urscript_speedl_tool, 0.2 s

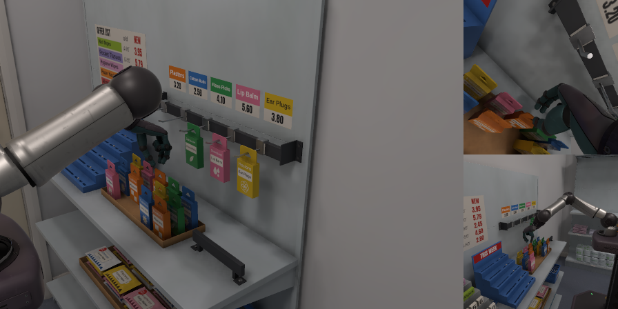R -213 495 1168, 19 97 -17, 76 -4 65, 14, tips 15 33 125, 24 61 125, 7 61 125, -10 41 66, -21 39 59. Base. Camera 642, 0 37 93, 100 -1 0

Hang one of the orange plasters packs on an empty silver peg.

speedl(in_tool([0.012, -0.001, 0.033, 0.00, 0.00, 0.00]), a=5)
rq_move(218)
set_thumb([0.000, 0.000, 0.000])
set_index([0.000, 0.000, 0.000])
set_middle([0.000, 0.000, 0.000])
set_ring([0.000, 0.000, 0.000])
set_little([0.000, 0.000, 0.000])
set_base([0.000, 0.000, 0.00])
